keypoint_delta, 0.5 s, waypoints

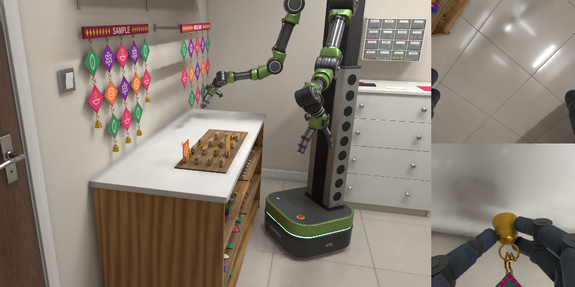R -80 569 2489, -51 86 -1, 12 7 -99, 15, tips 0 -14 145, 12 19 146, -12 16 146. L 430 522 1492, 0 100 0, 93 0 37, 126, tips 0 75 145, 12 -74 147, -12 -74 147. Base. Camera 1423, 0 32 95, 100 -1 0

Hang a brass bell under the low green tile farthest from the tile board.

R499503501501501486498499513t500500500i500500500m500500500 L500500500 B500500500
